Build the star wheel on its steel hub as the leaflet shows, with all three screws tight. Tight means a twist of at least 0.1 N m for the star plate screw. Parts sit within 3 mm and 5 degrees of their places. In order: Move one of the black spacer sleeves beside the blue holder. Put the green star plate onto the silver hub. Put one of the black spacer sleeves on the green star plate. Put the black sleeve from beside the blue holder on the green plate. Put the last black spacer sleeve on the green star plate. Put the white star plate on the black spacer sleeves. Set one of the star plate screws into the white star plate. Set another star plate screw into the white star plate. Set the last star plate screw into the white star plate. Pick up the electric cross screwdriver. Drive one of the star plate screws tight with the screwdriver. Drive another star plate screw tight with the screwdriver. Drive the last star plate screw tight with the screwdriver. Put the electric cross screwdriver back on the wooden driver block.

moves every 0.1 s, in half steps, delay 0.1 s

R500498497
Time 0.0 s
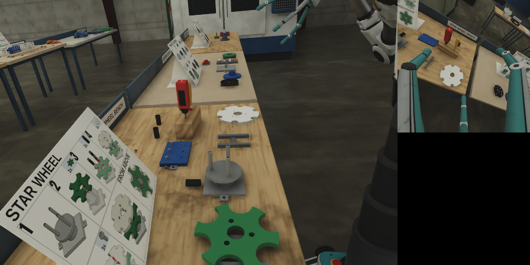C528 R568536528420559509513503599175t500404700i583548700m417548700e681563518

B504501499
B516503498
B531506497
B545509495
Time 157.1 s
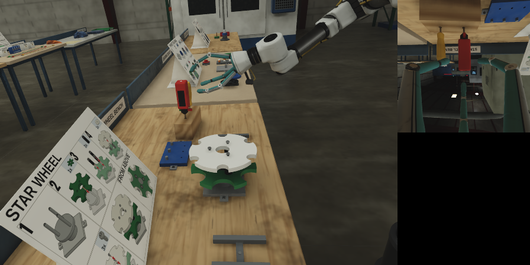C528 R493575497409538514468454417082t500453700i541523700m459523700e642519511

hold
R499496494
hold
hold
R478508499502502501500
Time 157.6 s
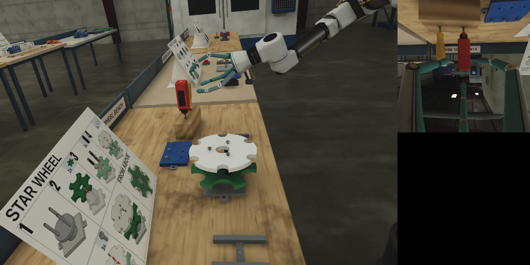C528 R493574497409538514468454417082t500453700i541523700m459523700e642520511

R457520500502504501500
R443524502
R443516502
R450510502
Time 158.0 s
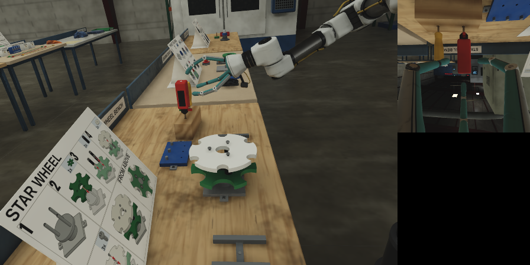C528 R487577497409537516467454418082t500453700i541523700m459523700e639531508

R458506503
R472502501
hold
R498496499
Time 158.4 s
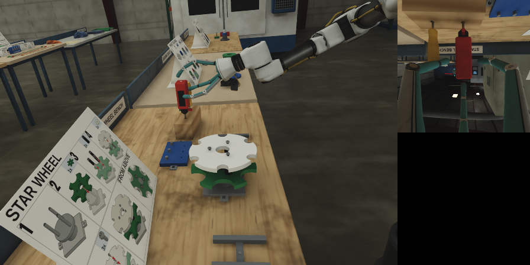C528 R479579498409537516467454418082t500453700i541523700m459523700e633538506

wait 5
R502496497
hold
hold
Rt500513500i487493500m513493500
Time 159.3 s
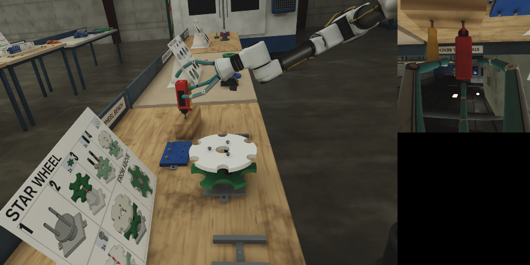C528 R479579499409537516467454418082t500453700i541523700m459523700e632538506

Rt500514500i484491498m516491498
Rt500514499i484491497m516491497
Rt500513499i484491496m516491496
Rt500512500i484491496m516491496
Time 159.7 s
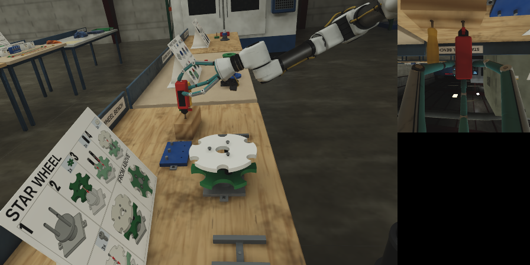C528 R479579499409537516467454418050t500467699i526515698m473515698e632538506

Rt500511500i484491495m516492495
Rt500513498
R502498497t500513498
hold
